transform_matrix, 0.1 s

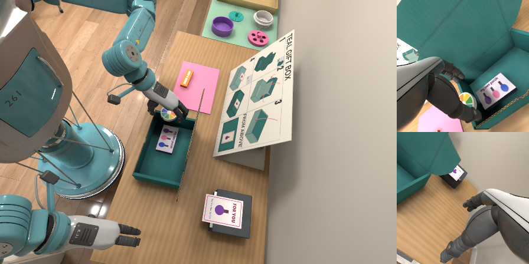R 495 -280 148, 0 0 -100, 100 0 0, 96, tips 15 -12 123, 21 106 124, 4 106 125. L 526 62 121, 0 0 -100, -100 0 0, 77, tips 15 -1 125, 21 -93 125, 4 -93 125. Base. Camera 631 -239 691, 1 43 -90, 97 21 12
right matrix: 0.000 1.000 0.000 0.495 1.000 0.000 0.001 -0.280 0.001 0.000 -1.000 0.148; gripper: 0.096; thumb: 0.015 -0.012 0.123; index: 0.021 0.106 0.124; middle: 0.004 0.106 0.125
left matrix: 0.004 -1.000 0.002 0.526 -1.000 -0.004 -0.003 0.062 0.003 -0.002 -1.000 0.121; gripper: 0.077; thumb: 0.015 -0.001 0.125; index: 0.021 -0.093 0.125; middle: 0.004 -0.093 0.125
base: 0.000 0.000 0.000

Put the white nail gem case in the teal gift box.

right matrix: 0.000 1.000 0.000 0.495 1.000 0.000 0.000 -0.280 0.000 0.000 -1.000 0.148
left matrix: 0.005 -1.000 -0.001 0.522 -1.000 -0.005 0.000 0.090 0.000 0.001 -1.000 0.121; gripper: 0.084; thumb: 0.015 0.003 0.124; index: 0.021 -0.096 0.125; middle: 0.004 -0.096 0.125
